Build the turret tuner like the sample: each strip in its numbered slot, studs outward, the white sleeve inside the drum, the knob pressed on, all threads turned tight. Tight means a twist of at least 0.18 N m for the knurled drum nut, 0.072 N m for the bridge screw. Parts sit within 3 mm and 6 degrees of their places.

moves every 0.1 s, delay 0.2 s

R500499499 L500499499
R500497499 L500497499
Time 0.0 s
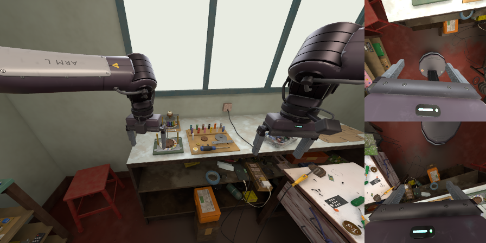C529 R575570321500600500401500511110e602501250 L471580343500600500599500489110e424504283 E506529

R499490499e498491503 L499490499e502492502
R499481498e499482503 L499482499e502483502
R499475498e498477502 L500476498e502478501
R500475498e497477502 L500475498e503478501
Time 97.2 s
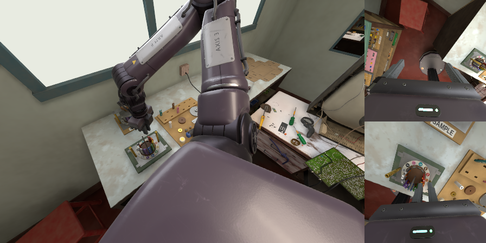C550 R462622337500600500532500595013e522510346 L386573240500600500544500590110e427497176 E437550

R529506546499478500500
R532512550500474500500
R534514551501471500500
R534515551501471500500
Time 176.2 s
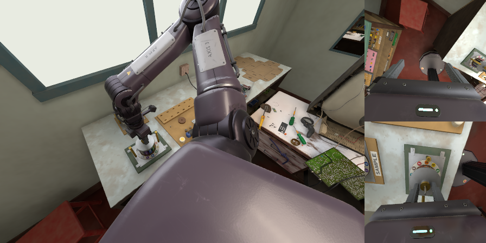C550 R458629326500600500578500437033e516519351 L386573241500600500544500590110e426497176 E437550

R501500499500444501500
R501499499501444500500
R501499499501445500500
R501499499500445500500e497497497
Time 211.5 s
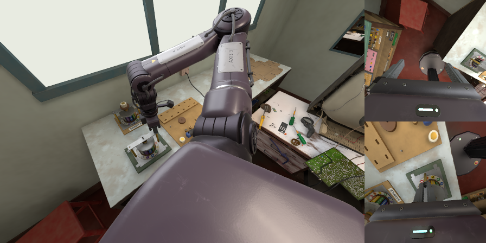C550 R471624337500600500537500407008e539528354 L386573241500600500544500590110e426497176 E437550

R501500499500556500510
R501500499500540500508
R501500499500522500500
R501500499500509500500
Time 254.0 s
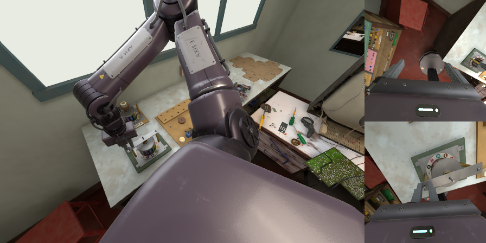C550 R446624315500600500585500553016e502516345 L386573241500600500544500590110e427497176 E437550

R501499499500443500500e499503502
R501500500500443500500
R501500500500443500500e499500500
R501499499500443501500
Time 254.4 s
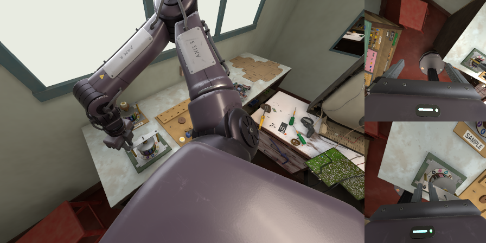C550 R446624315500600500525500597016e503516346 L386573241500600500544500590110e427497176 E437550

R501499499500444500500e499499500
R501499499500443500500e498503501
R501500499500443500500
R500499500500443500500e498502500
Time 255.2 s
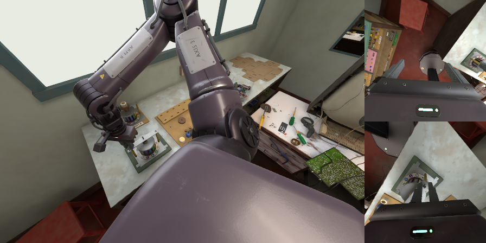C550 R446625315500600500400500500016e503516346 L386573241500600500544500590110e427497176 E437550

R501499499500478500500
R501499500500491500500
hold
R501500500500500500500
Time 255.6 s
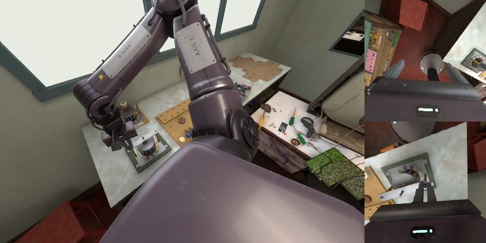C550 R446624315500600500412500453009e502513344 L386573241500600500544500590110e427497176 E437550

hold
hold
hold
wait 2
R501499500500524500500
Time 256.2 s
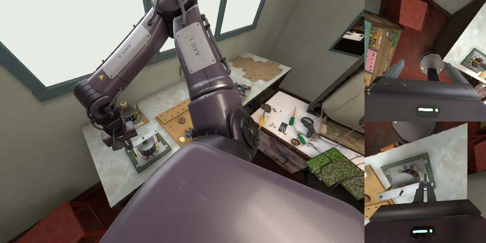C550 R446625315500600500413500451008e502513344 L386573241500600500544500590110e427497176 E437550

R501499500500548500500
R501499500500556500500e500512507
R501499500500556500500
R501499500500557500500e500511506
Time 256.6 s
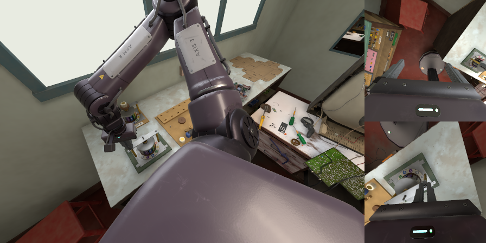C550 R446625315500600500401500484008e502514345 L386573241500600500544500590110e427497176 E437550

R501499500500557500500
R501499499500557499500e499510505
R501499499500557499500
R502499499500556500500
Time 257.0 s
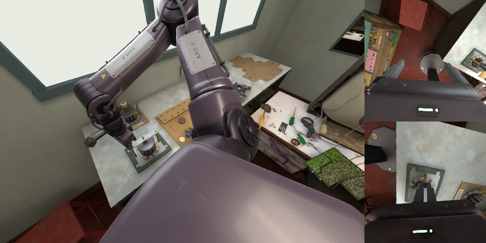C550 R446625315500600499417500556008e503519348 L386573241500600500544500590110e427497176 E437550

R502499499500556500500e499510504
R502499499500557500500
R502499499500557500500e497500499
R502499499500557499500
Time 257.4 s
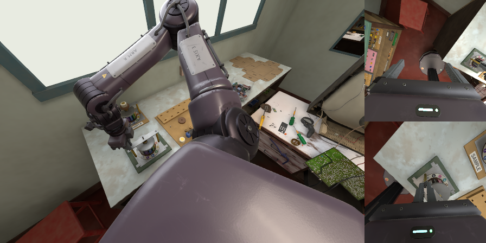C550 R446624315500600500499500600008e504523350 L386573240500600500544500590110e427496176 E437550

R502499499500557499500
R502499499500557500500e497499498
R501499499500557500500
R501499499500556499500
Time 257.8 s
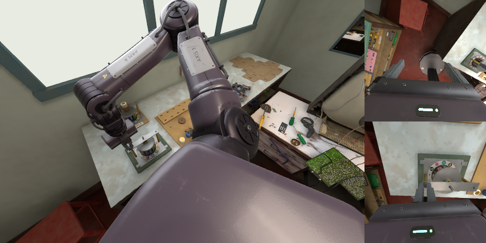C550 R446625315500600500568500574008e504524350 L386573240500600500544500590110e427497175 E437550

R501499499500557499500e496499498
R501499499500557500500
R501499499500557500500
R501499499500557500500e497499499
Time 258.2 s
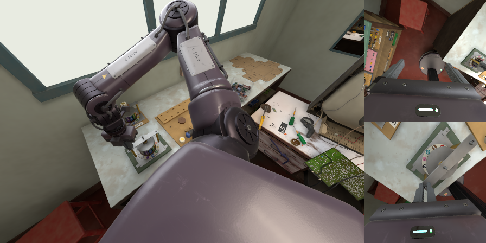C550 R446625315500600500600500497008e504523350 L386573240500600500544500590110e427497175 E437550

R501499499500557500500
R501499499500557500500
R501499499500556500500e497500498
R501499499500557500500
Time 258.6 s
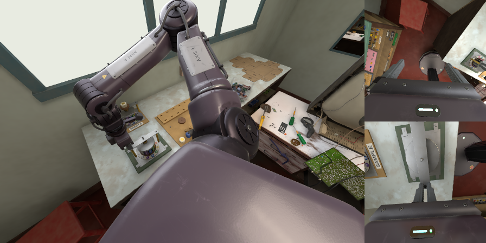C550 R446625315500600500562500422008e504524350 L386573241500600500544500590110e427497175 E437550

R501499499500554500510
R501499499500539500508
R501499499500522500500
R501499499500509500500
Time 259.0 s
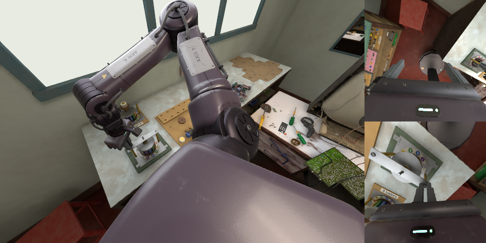C550 R446625315500600500473500404008e504524350 L386573241500600500544500590110e427497176 E437550

hold
hold
hold
hold
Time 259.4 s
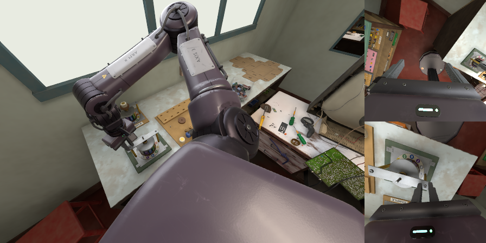C550 R446625315500600500454500411016e504525351 L386573241500600500544500590110e427497176 E437550

hold
R501500499500476500500
R501500499500452500500
R501499500500444500500
R501499500500444500500
R501499499500443500500
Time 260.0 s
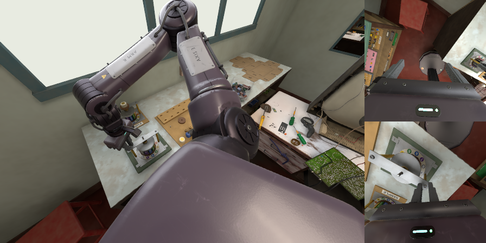C550 R446625315500600500478500403016e503523349 L386573241500600500544500590110e427497176 E437550

R501499499500443500500e497493495
R500499499500443500500
R501500499500443500500
R501499500500443501500
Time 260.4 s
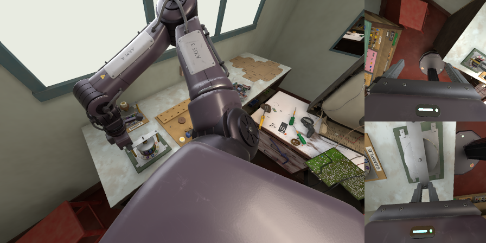C550 R446625315500600500567500426016e503518347 L386573241500600500544500590110e427497176 E437550

R501499500500443500500e499501501
R501499499500444500500
R501500499500444500500e498500500
R500499499500443501500e499503501
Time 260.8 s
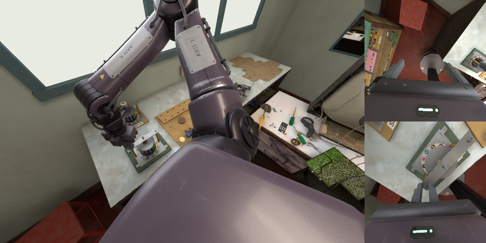C550 R446624316500600500600500503016e503516346 L386573241500600500544500590110e427497176 E437550

R500499499500443500500
R501499500500443500500e498499499
R501499500500443501500e500503502
R501500499500443500500
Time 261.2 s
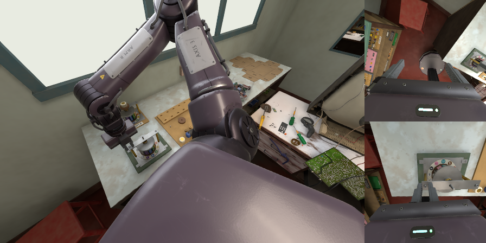C550 R446625315500600500571500570016e502515345 L386573241500600500544500590110e427497176 E437550

R501500499500443500500e497502500
R501499500500443500500e499504502
R501499500500444500500e499501500
R500500499500443501500e498502500
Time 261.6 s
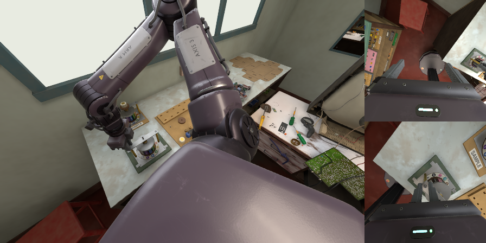C550 R445625315500600500493500600016e502516345 L386573241500600500544500590110e427497176 E437550

R501500499500443500500
R501499499500443500500e497501500
R501499499500443500500e498503502
R501500500500443500500
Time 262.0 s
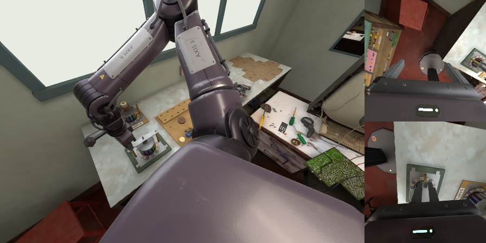C550 R446625315500600500414500551016e502515345 L386573241500600500544500590110e427497176 E437550

R501499500500446500484e496493494
R501499499500461500500
R501499499500479500500
R501499499500491500500
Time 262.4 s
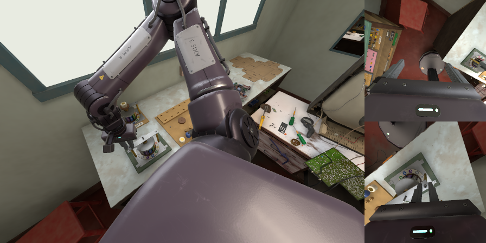C550 R446625315500600500402500478016e502514344 L386573241500600500544500590110e427497175 E437550

hold
hold
hold
hold
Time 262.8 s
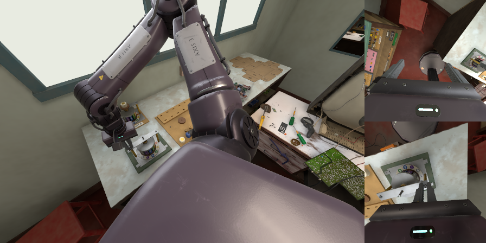C550 R446625315500600500413500451008e502513344 L386573241500600500544500590110e427497176 E437550

hold
R501500499500524500500
R501500499500548500500
R501500499500556500500e501513508
R501500499500557500500
R501500499500557500500
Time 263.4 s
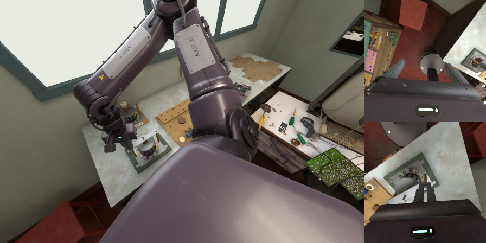C550 R446625315500600500401500484008e502515345 L386573241500600500544500590110e427497176 E437550

R501500499500557500500e500511506
R501500499500557500500
R501500499500557500500
R501500499500556500500e499510505
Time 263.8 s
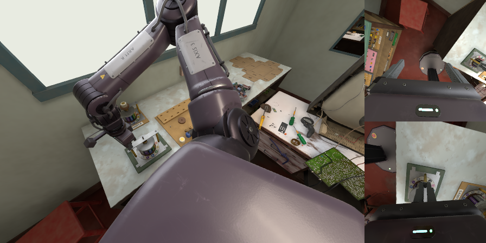C550 R446625315500600500417500556008e503519348 L386573241500600500544500590110e427497176 E437550

R501500499500557500500
R501500499500557500500
R501500499500557500500e498501500
R501500499500557500500
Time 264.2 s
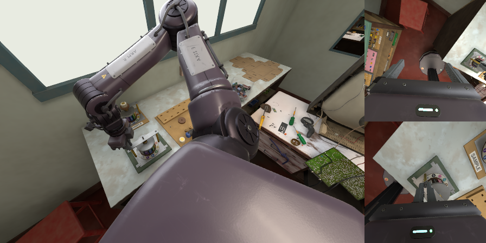C550 R446625315500600500499500600008e504523350 L386573241500600500544500590110e427497176 E437550

R501500499500556500500
R501500499500557500500e498499499
R501500499500557500500
R501500499500556500500
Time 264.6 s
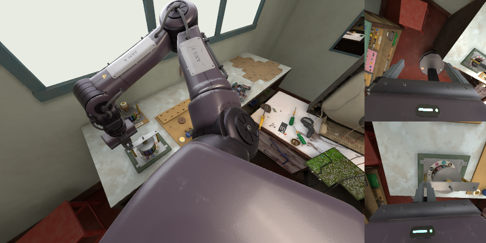C550 R446625316500600500575500566008e504524350 L386573241500600500544500590110e427497176 E437550

R501500499500557500500e498499499
R501500499500557500500
R501500499500557500500
R501500499500557500500e497500499
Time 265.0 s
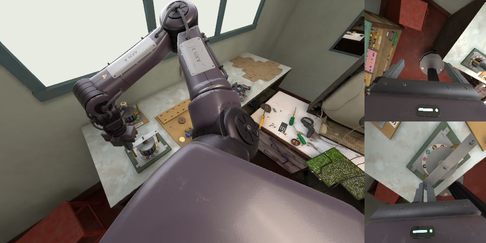C550 R446625316500600500600500497008e504524350 L386573241500600500544500590110e427497176 E437550

R501500499500557500500
R501500499500557500500
R501500499500557500500e497500499
R501500499500557500500e496497497
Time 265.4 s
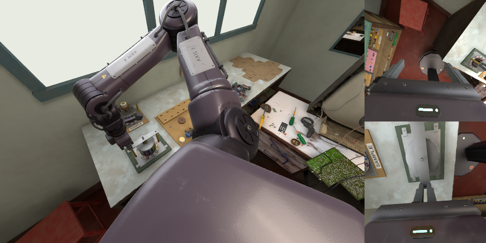C550 R446625315500600500554500416008e503524350 L386573241500600500544500590110e427497176 E437550

R501500499500554500510
R501500499500539500508
R501500499500521500500
R501500499500509500500
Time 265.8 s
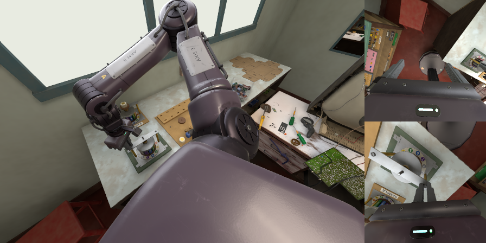C550 R446625315500600500473500404008e503524350 L386573241500600500544500590110e427497176 E437550

hold
hold
hold
hold
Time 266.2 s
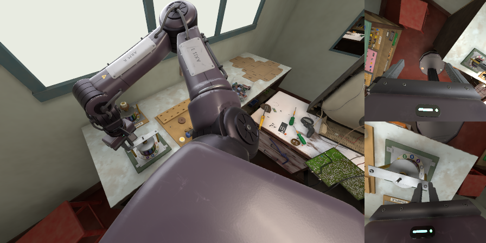C550 R446625315500600500454500411016e503524350 L386573241500600500544500590110e427497176 E437550

R500500499500476500500
R500500499500452500500
R501500499500444500500e497494496
R502500499500443500500
R502500500500443500500
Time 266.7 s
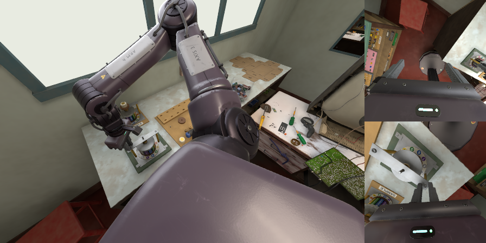C550 R445625315500600500498500400016e503522349 L386573241500600500544500590110e427497176 E437550

R502500500500443500500
R501500499500443500500e496493495
R501500498500443500500
R500500499500443500500
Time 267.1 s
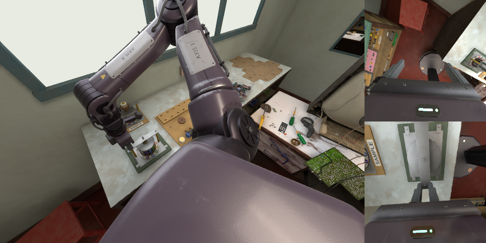C550 R446625316500600500575500434016e503519347 L386573241500600500544500590110e427497176 E437550

R500500499500443500500e497500499
R500500498500443500500
R501500499500443500500e497497497
R501500499500443500500e499503501
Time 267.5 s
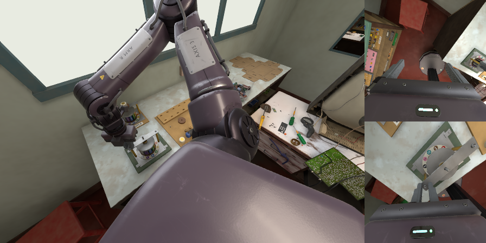C550 R446625316500600500599500513016e502516346 L386573241500600500544500590110e427497176 E437550

R501500499500443500500
R501500499500443500500e498501500
R501500499500443500500e499504503
R501500499499443500500
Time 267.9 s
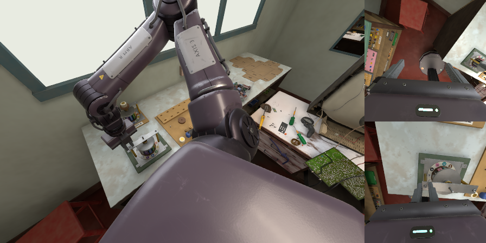C550 R446625315500600500554500584016e502515345 L386573241500600500544500590110e427497176 E437550

R501500500500443500500e498502500
R500500500500443501500
R500500500500443500500e498500500
R500500499500443500500e497504502
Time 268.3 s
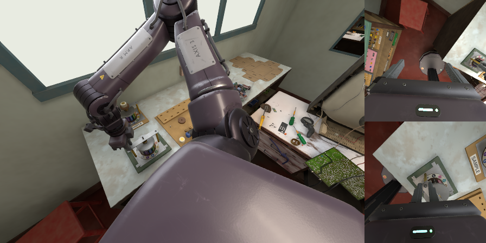C550 R446625316500600500472500596016e502516346 L386573241500600500544500590110e427496176 E437550

R500500499500444500500
R500500498499443500500e498501500
R501500498500443500500e498503501
R501500499500443500500
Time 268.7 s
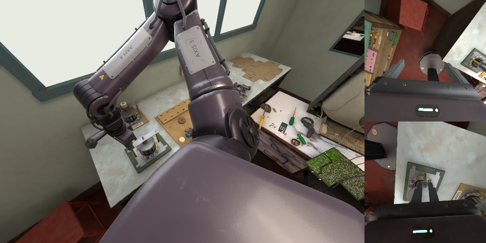C550 R445625316500600500414500551016e502516345 L386573241500600500544500590110e427497176 E437550

R501500499500446500484
R501500499500461500500e497495496
R501500498500478500500
R501500499500490500500
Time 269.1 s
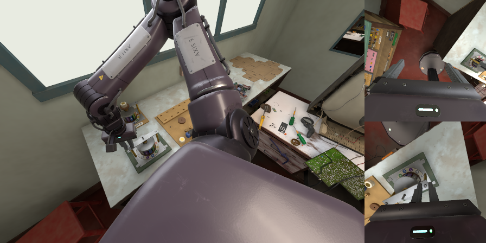C550 R445625316500600500407500463016e502514344 L386573241500600500544500590110e427497176 E437550

hold
hold
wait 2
R501500499500525500500
R501500499500548500500
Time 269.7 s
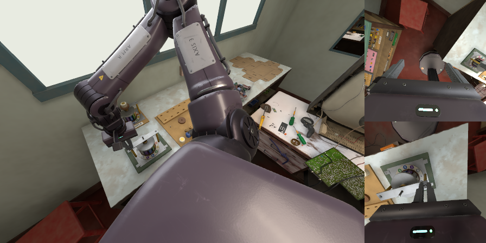C550 R446625315500600500413500450008e502513344 L386573241500600500544500590110e427497176 E437550

R501500499500556500500e500513508
R501500499500557500500
R501501499500557500500
R501501499500557500500e500511506
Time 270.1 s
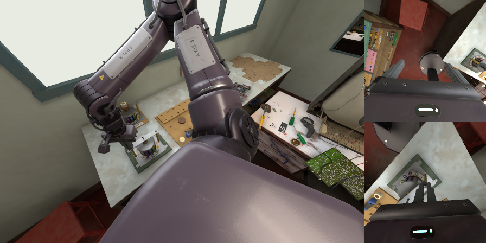C550 R446625315500600500400500505008e502516346 L386573241500600500544500590110e427497176 E437550

R501501499500557500500
R501501499500557500500
R502501499500557500500e500511506
R502501499500557500500
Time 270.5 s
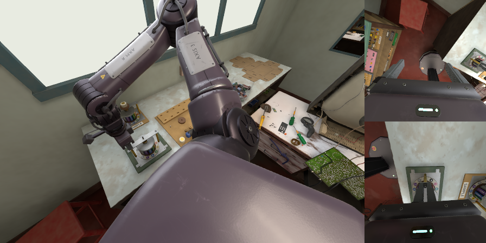C550 R445625315500600500439500579008e503520348 L386573241500600500544500590110e427497176 E437550

R502501499500557500500
R502501499500557500500e498501500
R502501499500557500500
R501501499500557500500
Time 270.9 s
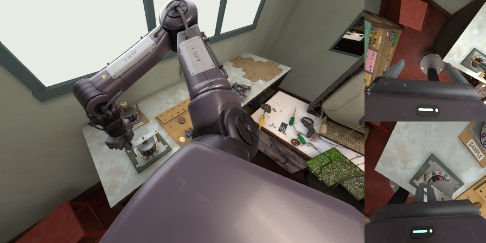C550 R446625315500600500520500598008e504524350 L386573241500600500544500590110e427497176 E437550

R501501499500557500500e497500499
R501501499500557500500
R501501499500557500500
R501501499500557500500e498499499
